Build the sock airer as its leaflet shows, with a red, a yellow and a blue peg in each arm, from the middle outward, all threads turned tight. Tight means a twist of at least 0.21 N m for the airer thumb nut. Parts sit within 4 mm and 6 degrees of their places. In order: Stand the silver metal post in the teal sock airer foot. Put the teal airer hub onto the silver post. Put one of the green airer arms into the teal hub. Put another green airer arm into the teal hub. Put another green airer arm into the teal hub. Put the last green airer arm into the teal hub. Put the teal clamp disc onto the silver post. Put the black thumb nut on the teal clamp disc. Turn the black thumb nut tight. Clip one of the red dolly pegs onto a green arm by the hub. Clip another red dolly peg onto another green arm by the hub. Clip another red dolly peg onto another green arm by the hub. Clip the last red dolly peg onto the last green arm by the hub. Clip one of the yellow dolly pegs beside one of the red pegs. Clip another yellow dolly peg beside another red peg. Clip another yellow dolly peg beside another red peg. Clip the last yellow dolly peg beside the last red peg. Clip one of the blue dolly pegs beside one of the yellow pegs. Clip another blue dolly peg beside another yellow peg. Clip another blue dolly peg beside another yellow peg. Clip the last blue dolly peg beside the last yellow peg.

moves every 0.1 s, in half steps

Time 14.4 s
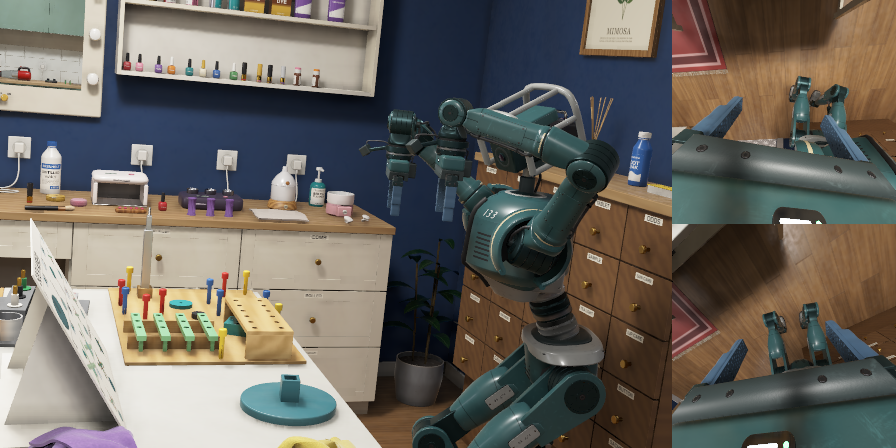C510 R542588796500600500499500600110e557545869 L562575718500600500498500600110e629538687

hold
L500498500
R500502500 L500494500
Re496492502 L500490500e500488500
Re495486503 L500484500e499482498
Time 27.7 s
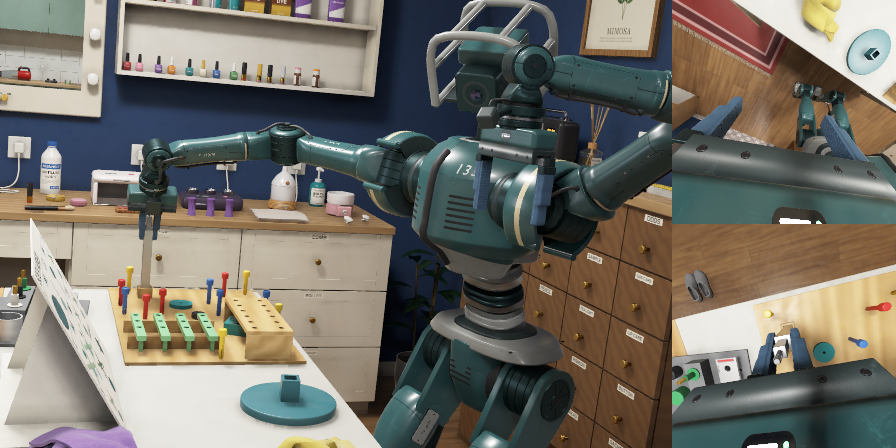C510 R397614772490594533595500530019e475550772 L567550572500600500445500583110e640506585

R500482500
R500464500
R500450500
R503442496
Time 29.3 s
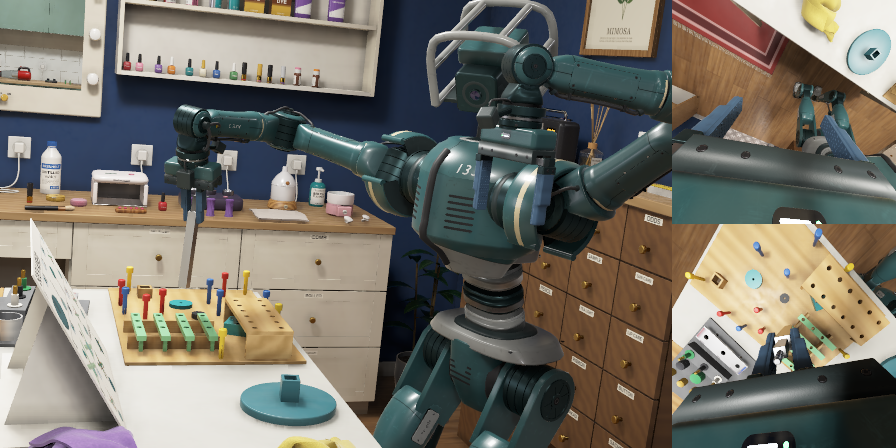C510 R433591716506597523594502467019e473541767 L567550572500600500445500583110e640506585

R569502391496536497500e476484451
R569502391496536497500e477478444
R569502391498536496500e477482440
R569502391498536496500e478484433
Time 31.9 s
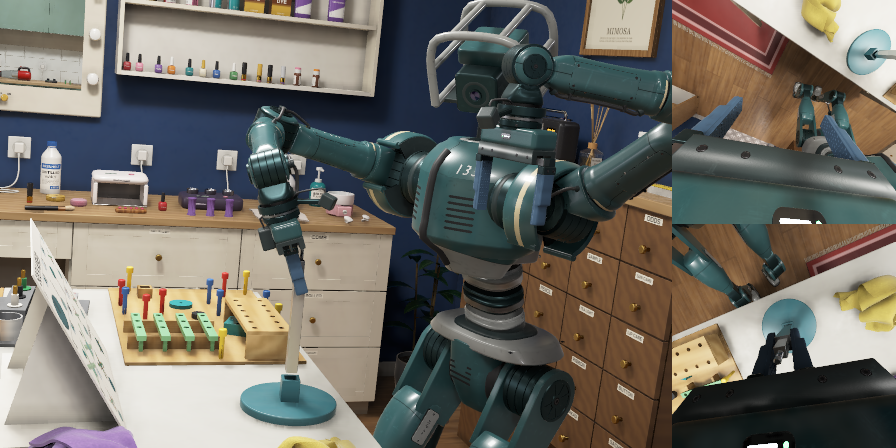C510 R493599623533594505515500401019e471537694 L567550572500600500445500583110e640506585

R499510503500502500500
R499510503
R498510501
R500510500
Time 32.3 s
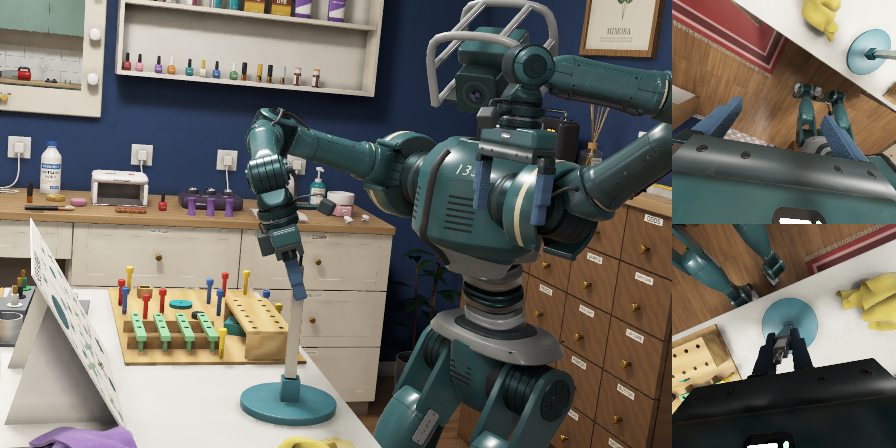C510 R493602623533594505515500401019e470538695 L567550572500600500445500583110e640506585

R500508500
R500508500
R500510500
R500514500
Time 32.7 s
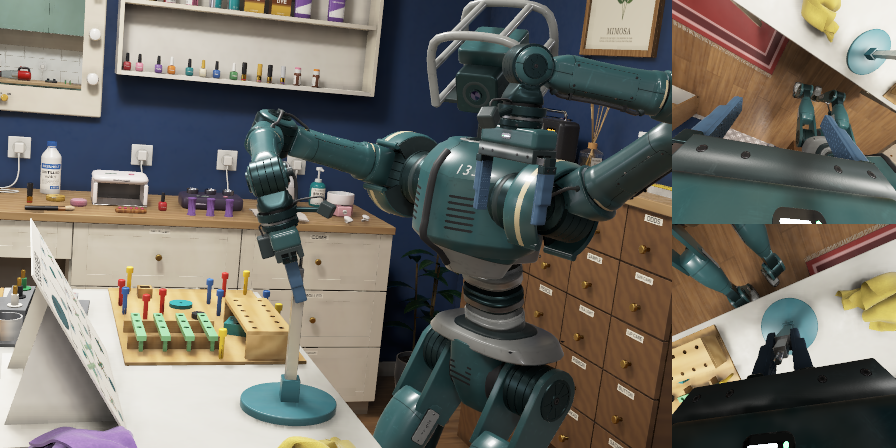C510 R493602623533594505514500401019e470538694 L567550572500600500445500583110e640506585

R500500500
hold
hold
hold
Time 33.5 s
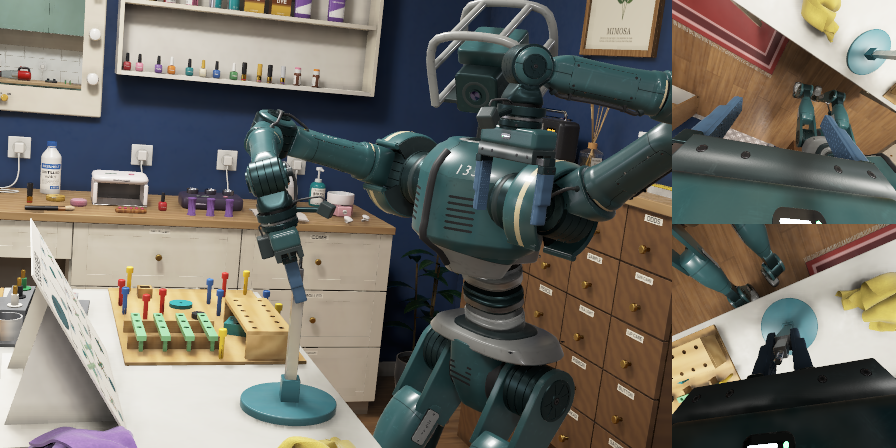C510 R493602623534594505514500401019e470538695 L567550572500600500445500583110e640506585

R500482500
R500478500
R499480503500502500500
R498488501
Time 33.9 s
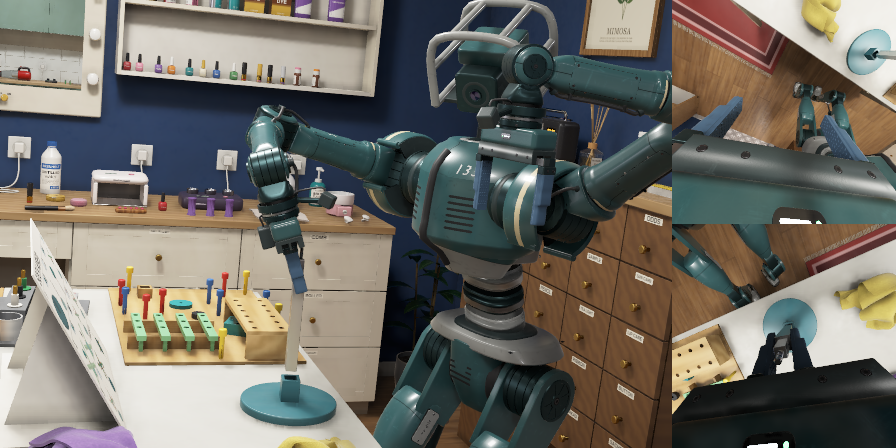C510 R493598623533594505514500401019e470536695 L567550572500600500445500583110e640506585

R500496500
hold
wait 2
R500502500
R500508500
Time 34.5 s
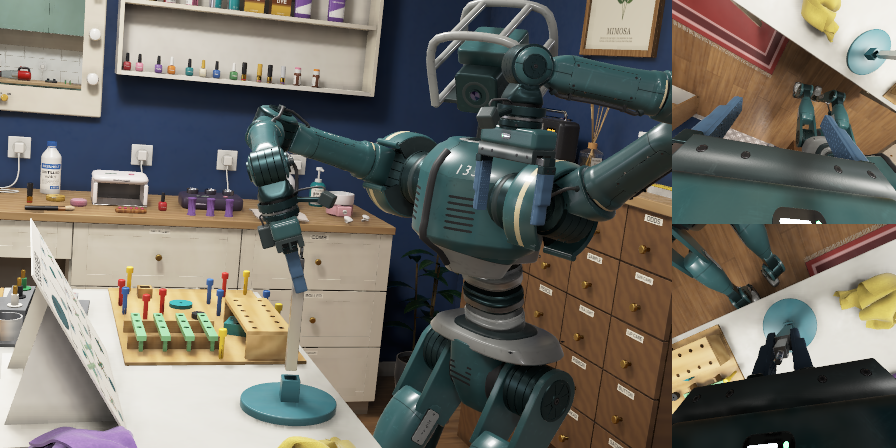C510 R493598623533594505514500401019e470536695 L567550572500600500445500583110e640506585

R502510499500498500500
R501510497
R499510498
R500510500
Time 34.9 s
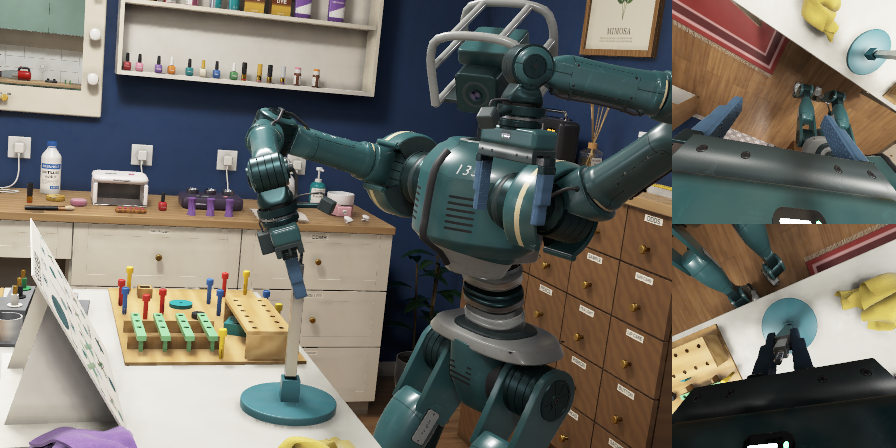C510 R493601623533594505515500401019e470537695 L567550572500600500445500583110e640506585

R500510500
R500510500
R500510500
R500510500
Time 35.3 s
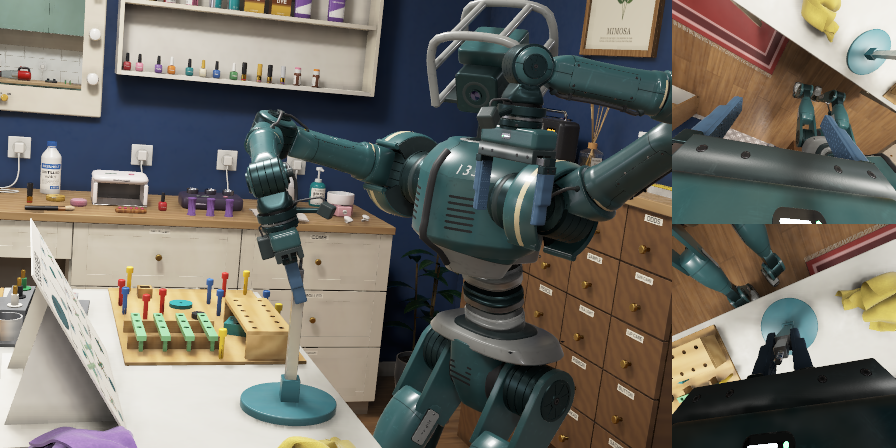C510 R493603623533594505514500401019e470539694 L567550572500600500445500583110e640506585

R500512500
R500510500
R500510500
R500510500
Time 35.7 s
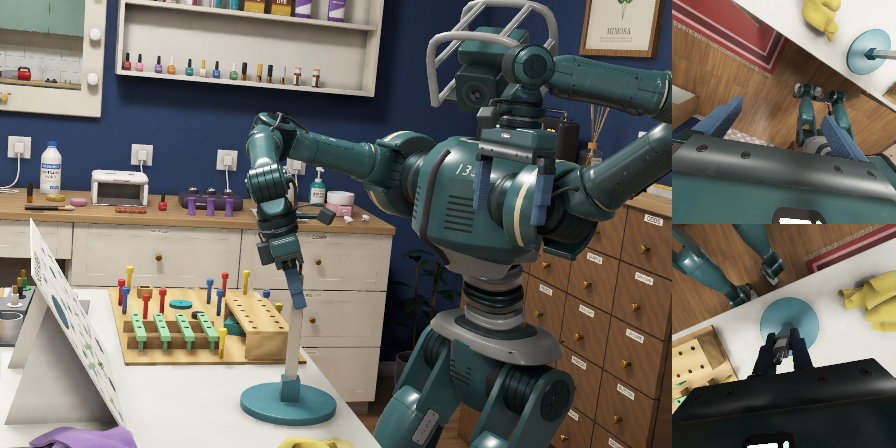C510 R493605623533594505514500401019e470540694 L567550572500600500445500583110e640506585

R500510500
R500510500
R500510500
R500508500
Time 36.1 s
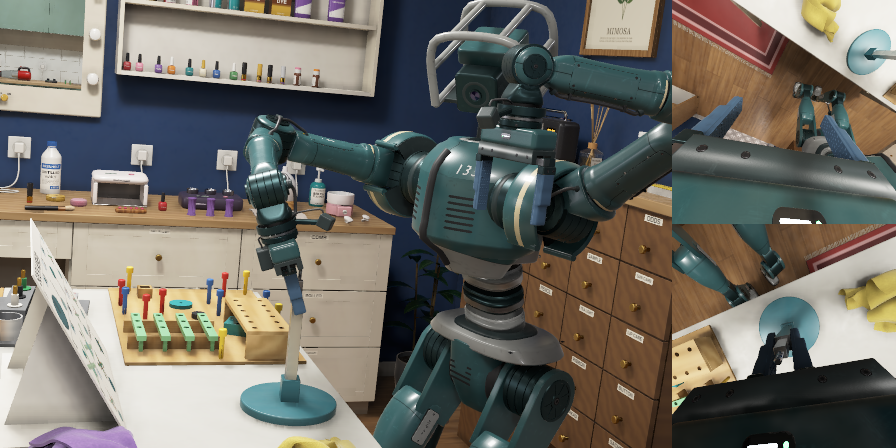C510 R493608623533594505514500401019e470541694 L567550572500600500445500583110e640506585

R500510500
R500510500
R500510500
R500510500
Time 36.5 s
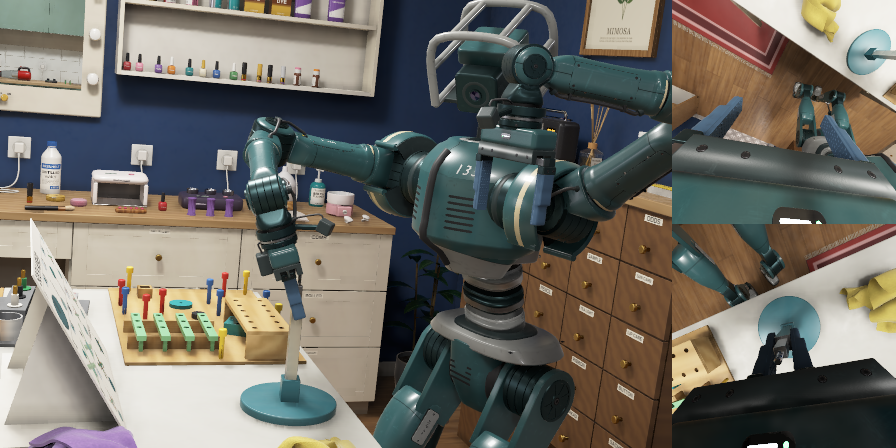C510 R493610623533594505514500401019e470542694 L567550572500600500445500583110e640506585

R500510500
R500508500
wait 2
R500500500
hold
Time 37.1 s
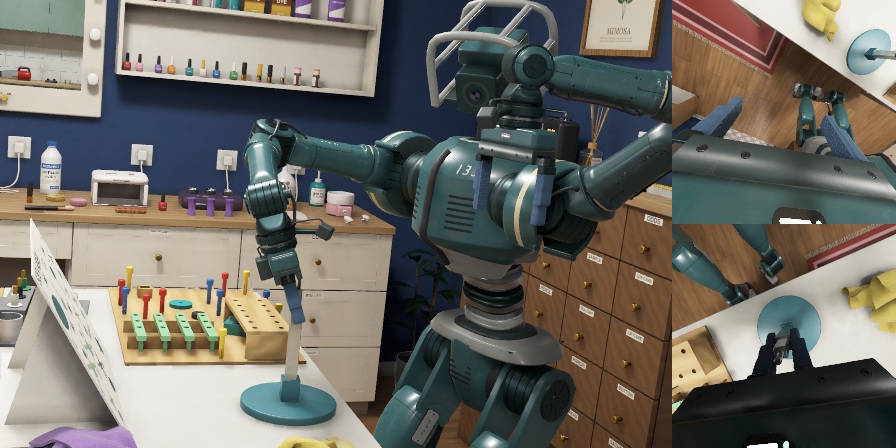C510 R493612623533594505514500401019e470543693 L567550572500600500445500583110e640506585

R500500500500500500521
hold
hold
hold
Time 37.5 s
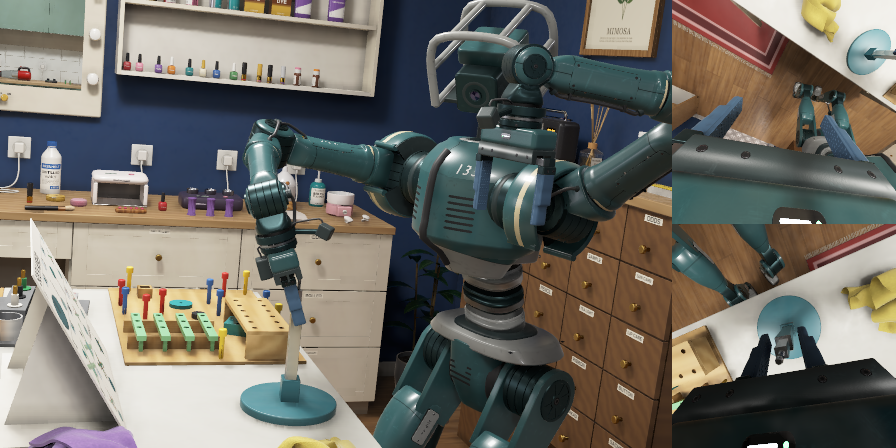C510 R493612623533594505515500401038e470543693 L567550572500600500445500583110e640506585

hold
hold
R500484500
R500466500
R500450500
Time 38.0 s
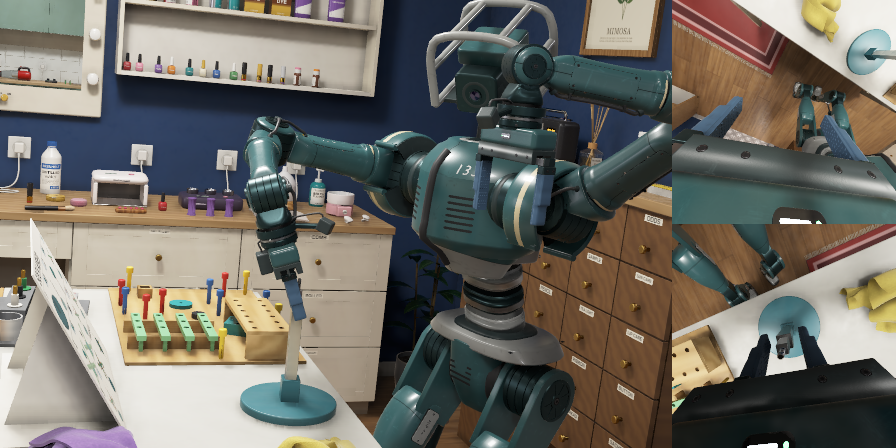C510 R493608623533594505515500401040e470541694 L567550572500600500445500583110e640506585

R501442502
R500438500
R500440500502500499540
R499442503502498499540
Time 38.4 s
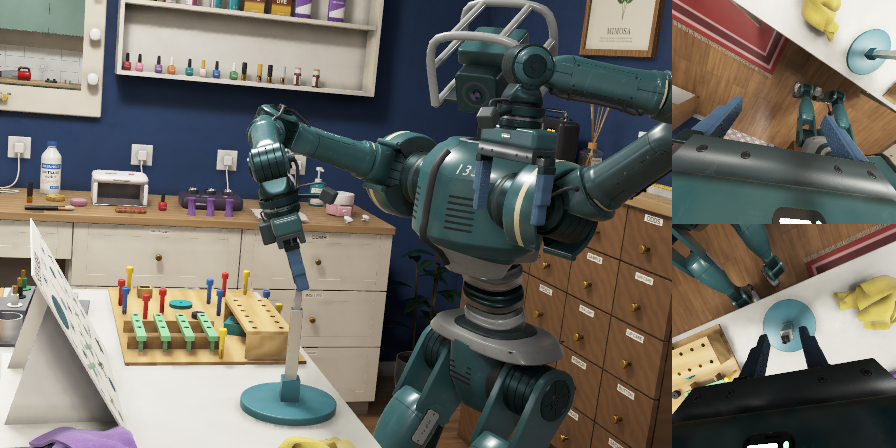C510 R493595623533594505514500401046e471535695 L567550572500600500445500583110e640506585

R498450505499494498540
R492464515494484497535
R485480528490472494500
R477496546485456490500
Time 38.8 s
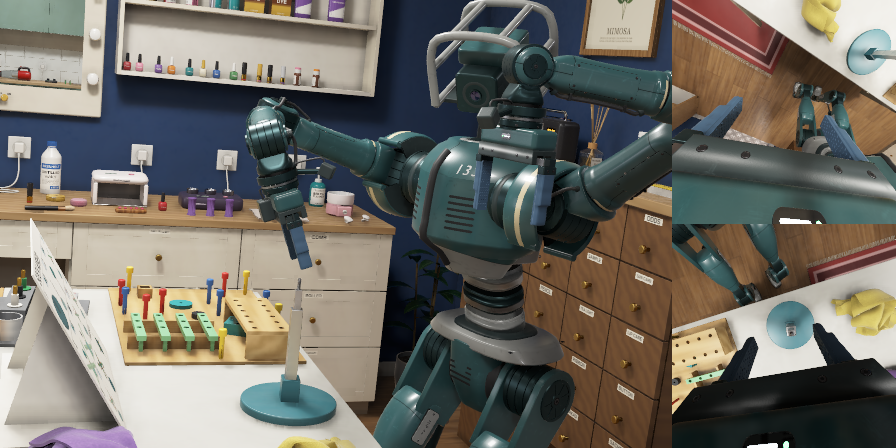C510 R492587626535593505526496404082e470533699 L567551572500600500445500583110e640506585

R471510561482442487500
R469518569478438484500
R468524571475434484500
R466530572474432485500e481536558
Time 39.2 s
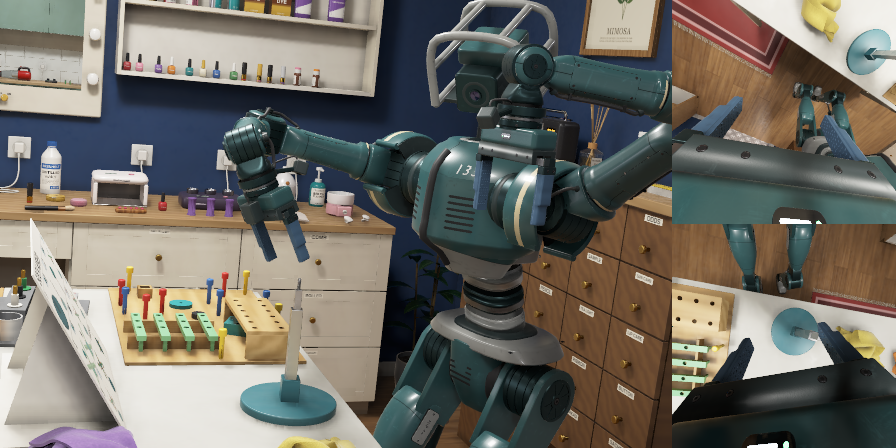C510 R485590641543590508565476428090e464540712 L567550572500600500445500583110e640506585

R468532571473434483500e485534558
R467532570472436481500
R466532572469434480500
R466532572467436481500
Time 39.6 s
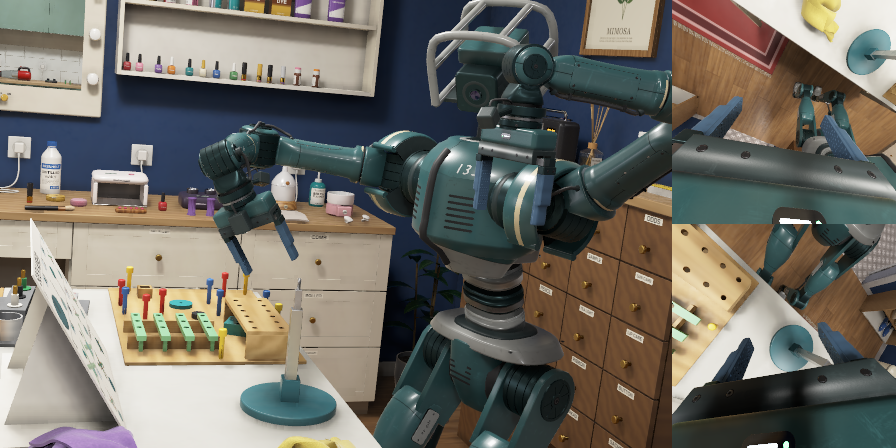C510 R477597657550586512585454475090e461549725 L567551572500600500445500583110e640506585

R467532570466438479500
R465532571465436480500
R465532571465438480500
R466532572463440477500
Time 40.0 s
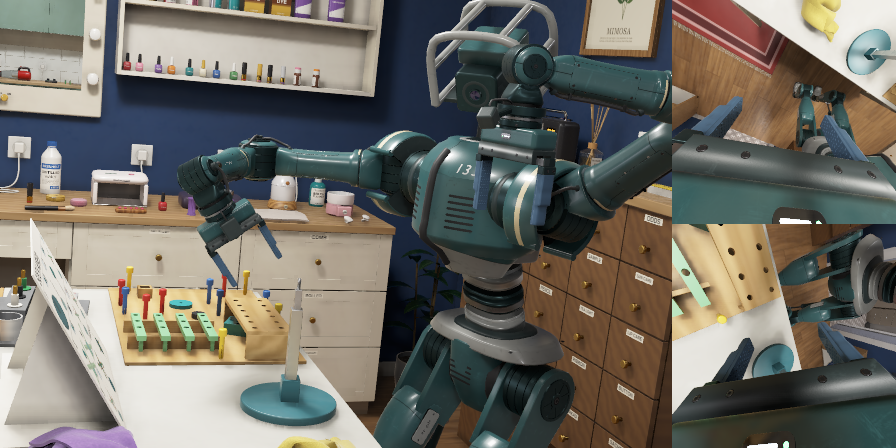C510 R470604672557581515576441528090e461557736 L567550572500600500445500583110e640506585

R466532572460440476500
R468530571459442479500e506506537
R468532571458442477500e506496528
R467530570457444475500e504496520
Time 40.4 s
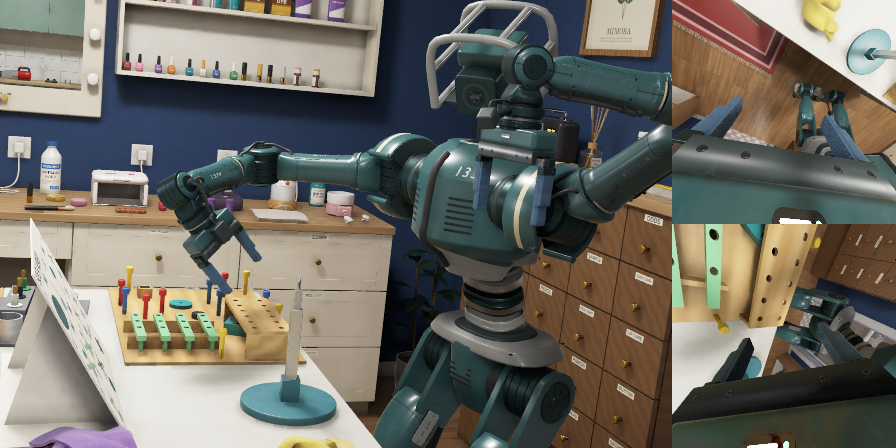C510 R462611688564574518542446573090e463560744 L567550572500600500445500583110e640506585

R465534571456444476500e506498520
R465538571454446477500e502504512
R467540570455448474500e503502505
R469550569456452476500e498518496
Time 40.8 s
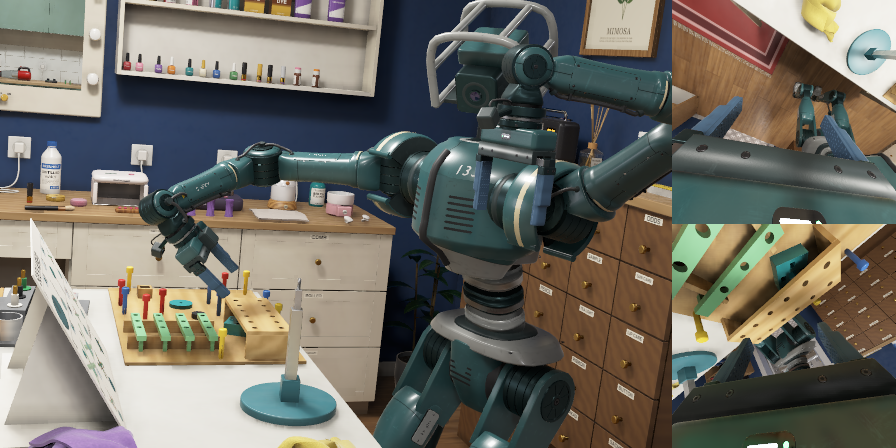C510 R454619704571567521498472596090e463560746 L567551572500600500445500583110e640506585

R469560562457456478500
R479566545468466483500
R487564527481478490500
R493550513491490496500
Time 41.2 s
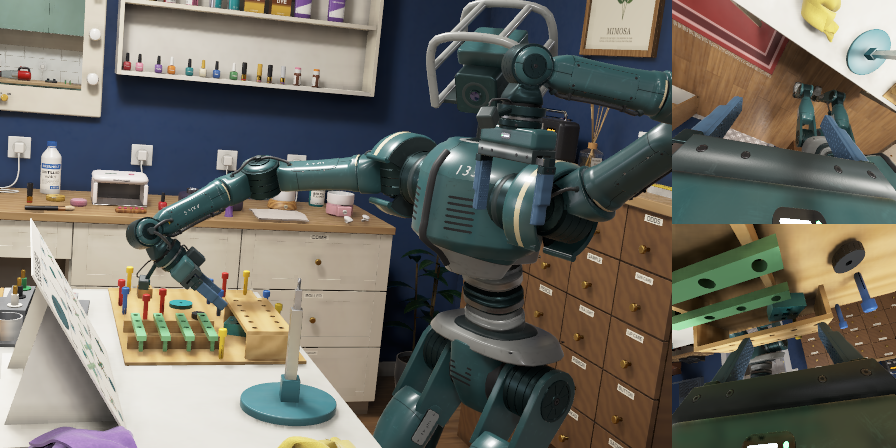C510 R449633715575563523472498596090e464568743 L567550572500600500445500583110e640506585

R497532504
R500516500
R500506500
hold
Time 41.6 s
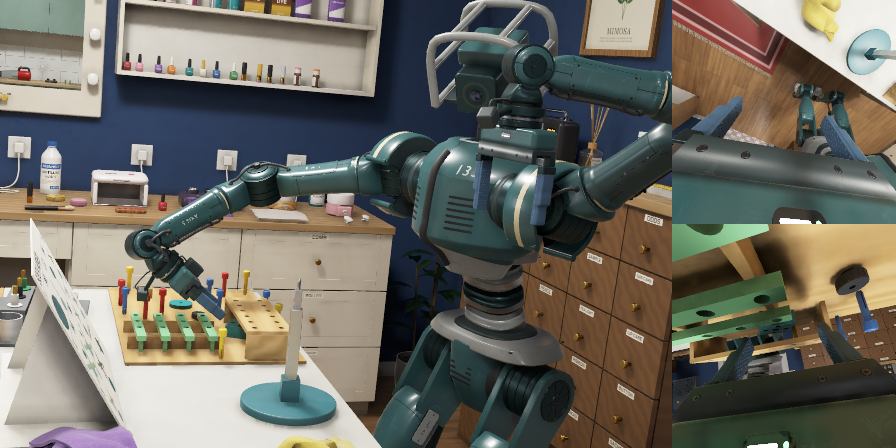C510 R449637715575563523471500596090e464570742 L567550572500600500445500583110e640506585

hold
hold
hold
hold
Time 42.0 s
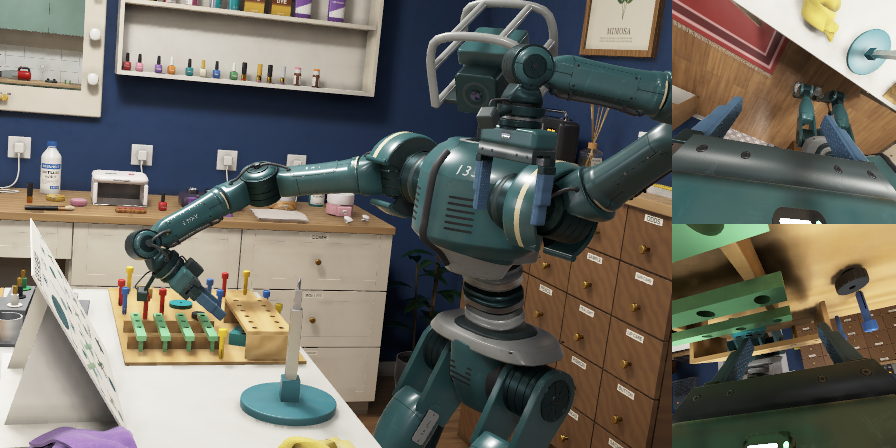C510 R449637715574563523471499596090e464570742 L567550572500600500445500583110e640506585

R507500483
R513500464
R518502445500498500500
R524502435
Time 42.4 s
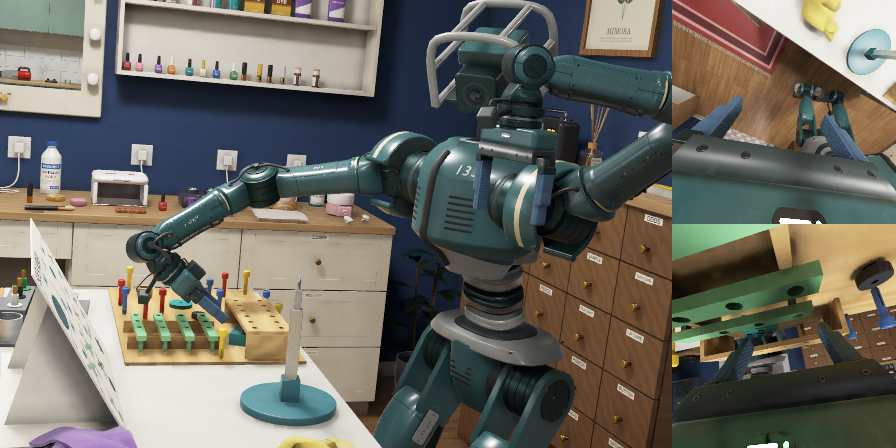C510 R452637708574563524470499595090e463571739 L567550572500600500445500583110e640506585

R530508446
R531516470
R530522489
R528522501
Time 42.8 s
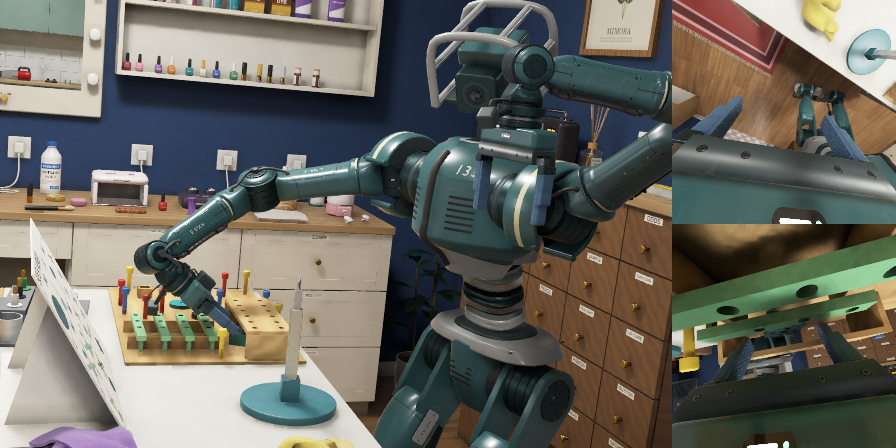C510 R458641700574563524470499595090e463573737 L567550572500600500445500583110e640506585

R529524507
R527522508
R523520508e502500512
R519516506
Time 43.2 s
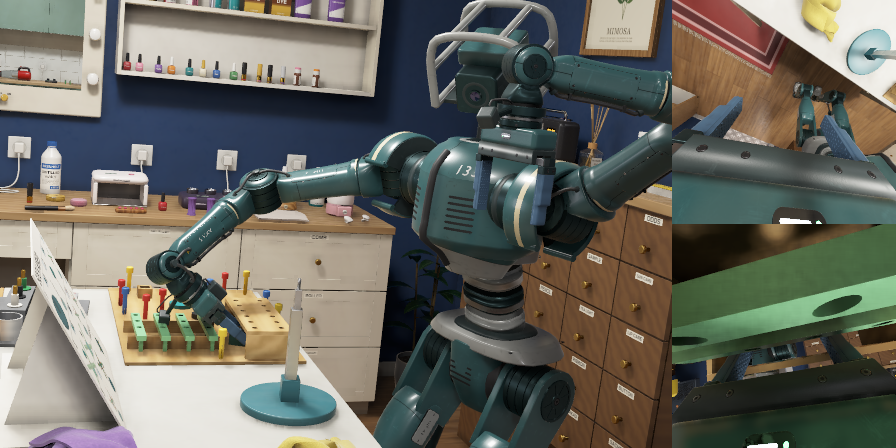C510 R464646702574563524470499595090e464574740 L567550572500600500445500583110e640506585

R511508503
hold
hold
R500500500500500500484
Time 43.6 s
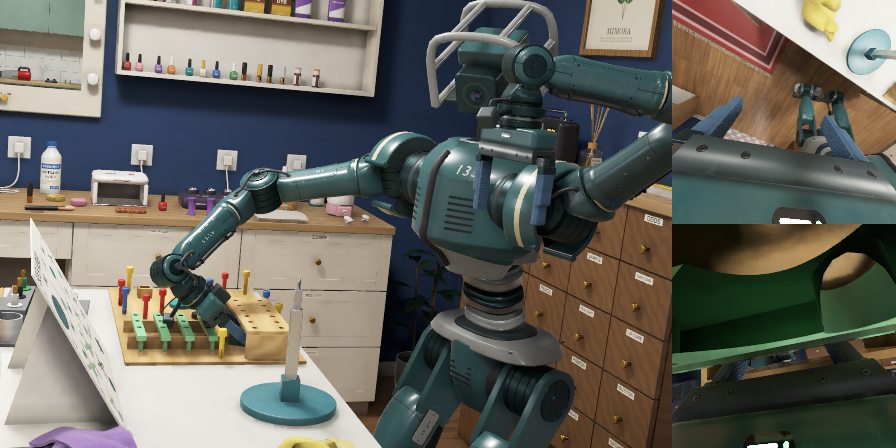C510 R466647702574563524470499595090e464574741 L567550572500600500445500583110e640506585

hold
hold
hold
hold
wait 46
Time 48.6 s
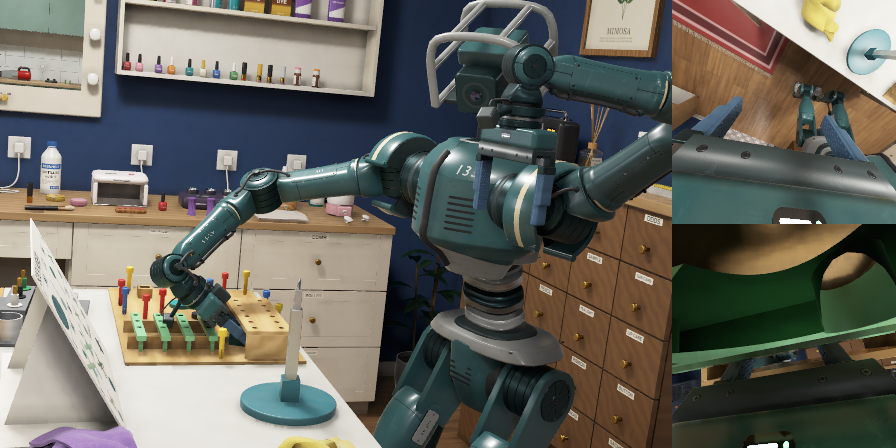C510 R466647702574563524470499595074e464574741 L567550572500600500445500583110e640506585

R499500494498500501500
R497502486497500504500
R498502483497500506500
R498500483497500506500
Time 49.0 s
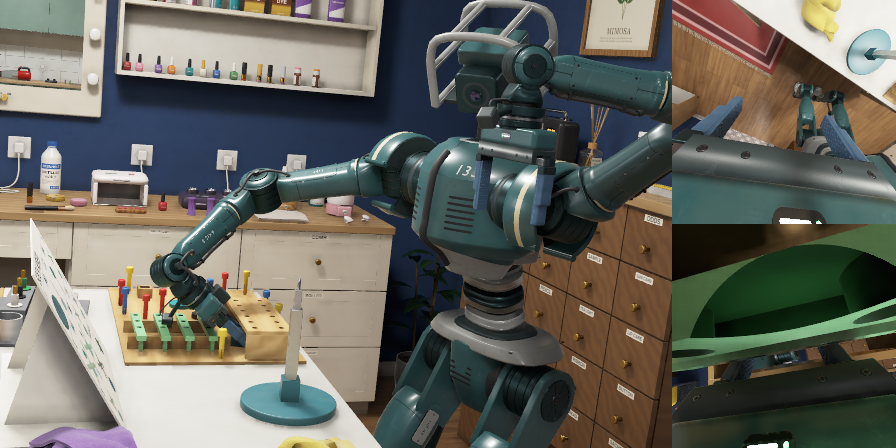C510 R465647700572565523470500595074e464574740 L567550572500600500445500583110e640506585

R496498484498500505500
R496500484498500505500
R496500484498500505500
R497500486498500505500
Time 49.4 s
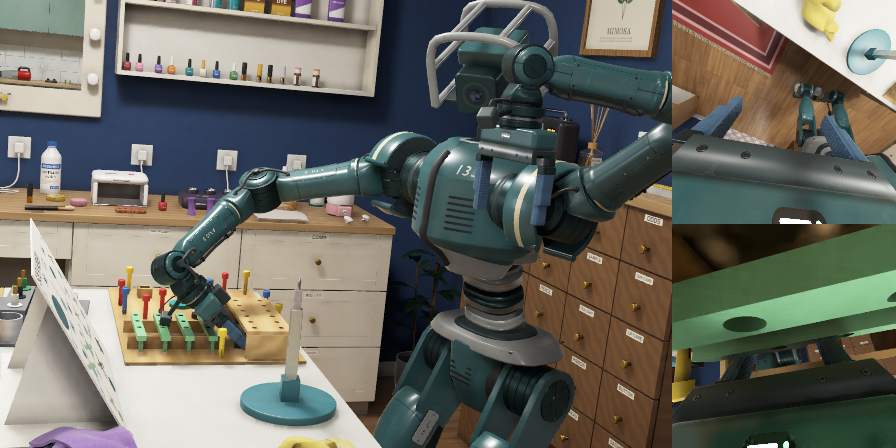C510 R465647697570568522470500595074e464573739 L567550572500600500445500583110e640506585

R500500491
hold
hold
hold
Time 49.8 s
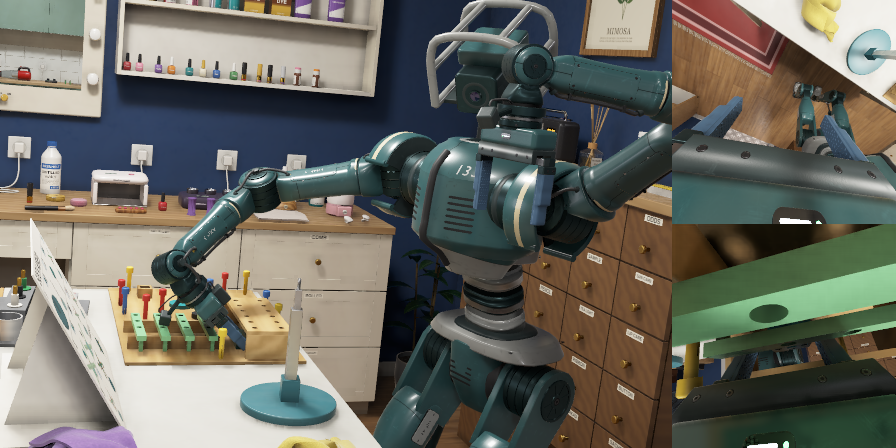C510 R465647695569569522470500595074e464573739 L567550572500600500445500583110e640506585

R502500508500504500500
R503500514500506500460
R504500512498504501460
R502500504500500500460
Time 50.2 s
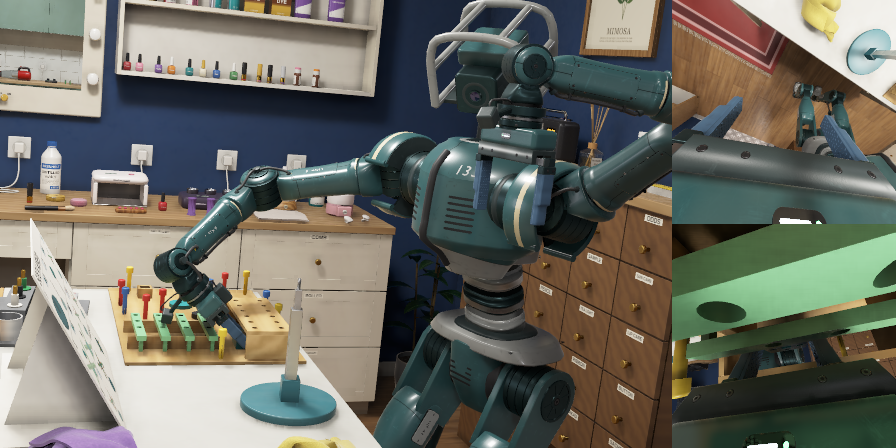C510 R465647698569570519473501596058e464573742 L567550572500600500445500583110e640506585

R500500500500500500460
R500500500500500500490
R500500500500500500490
R500500500500500500490
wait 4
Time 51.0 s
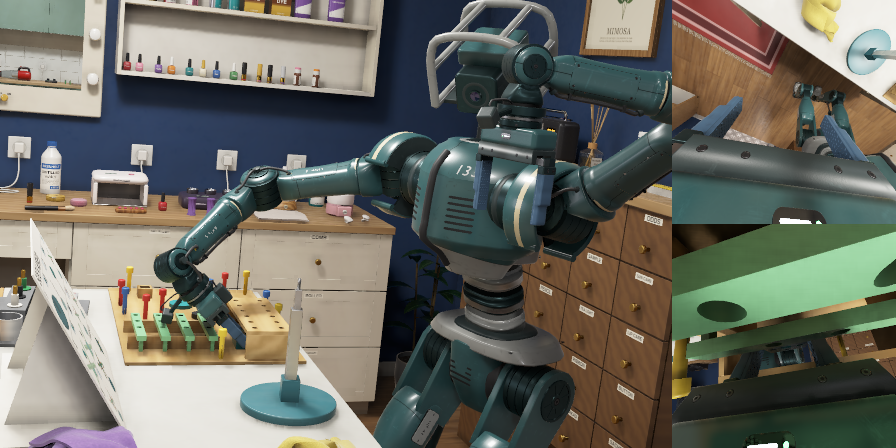C510 R465647697569570519473501596058e464573742 L567550572500600500445500583110e640506585

R491496505501498502500
R482492509500498504500
R481490510498498508500
R482490509496496514500
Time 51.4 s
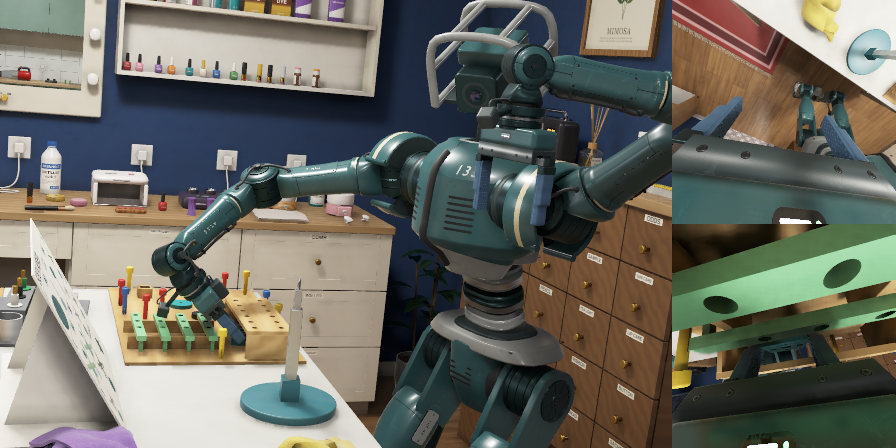C510 R462645699565573520471500596058e464571743 L567550572500600500445500583110e640506585

R482490509494496519500
R482490509493498522500
R484490508493498524500
R487490505492498527500
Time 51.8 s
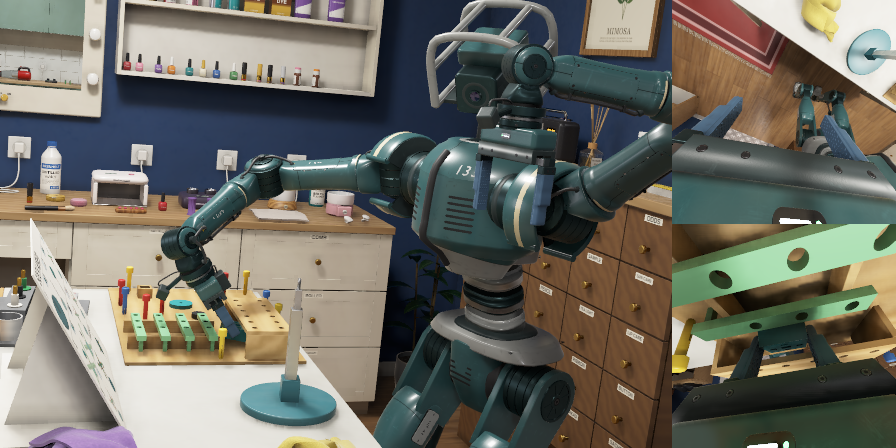C510 R458643701553583517469500595058e465567750 L567550572500600500445500583110e640506585

R488490504492498527500
R488490504492500527500
R488492502491500530500
R489490501491500534500
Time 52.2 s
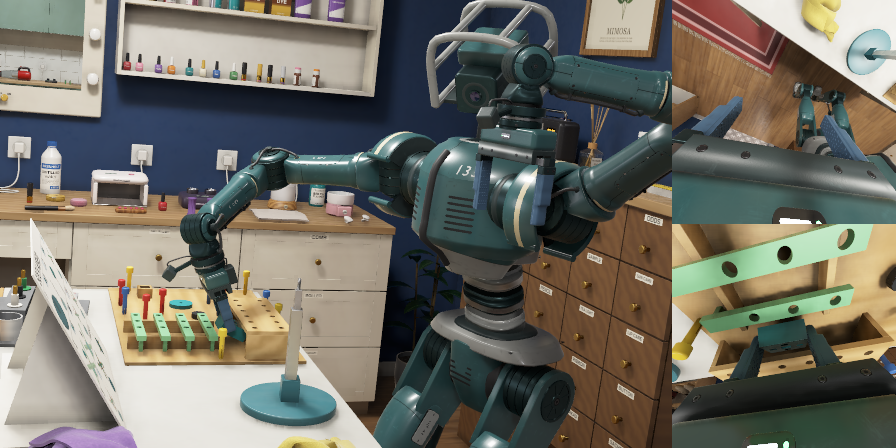C510 R456642702533594512468500595058e468563759 L567550572500600500445500583110e640506585

R488488499490500532500e517482536
R485486497491500530500e514480531
R484484495492500523500
R486482494495500516500
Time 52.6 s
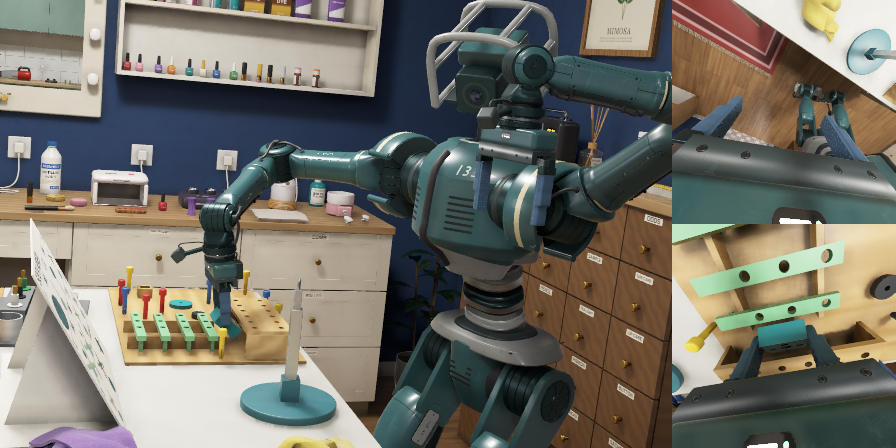C510 R452638701510599504468499595058e471560765 L567551572500600500444500583110e640506585

R483478493497500511500
R479476491498500508500
R478472489499500503500
R480466488501500497500
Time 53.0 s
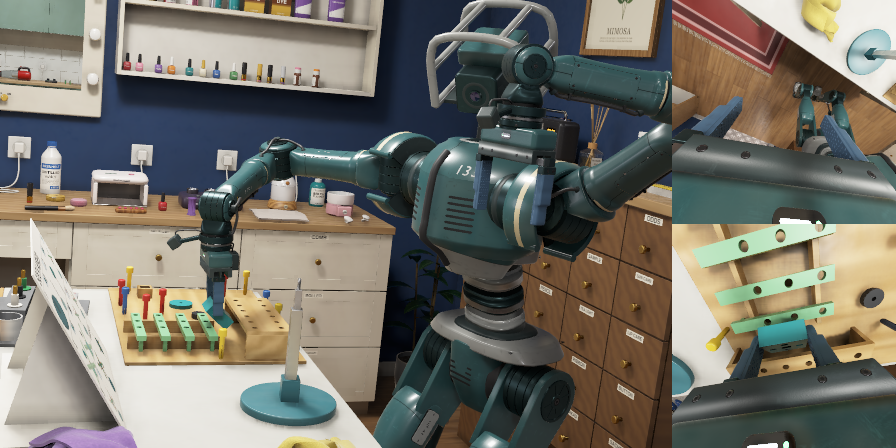C510 R448632699506600503468499595058e471558766 L567550572500600500445500583110e640506585

R486462491502504495500
R492456493498508496500
R496438493495516498500
R504418491490524498500
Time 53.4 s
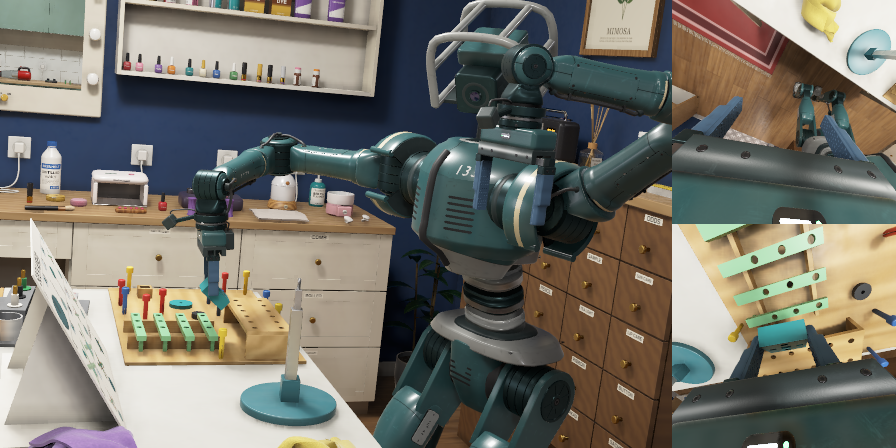C510 R446620697508600499477502597058e471556765 L567550572500600500445500583110e640506585

R511406483487532498500
R516400471485538497500
R524404456483544493500
R533412442481548490500e498476496
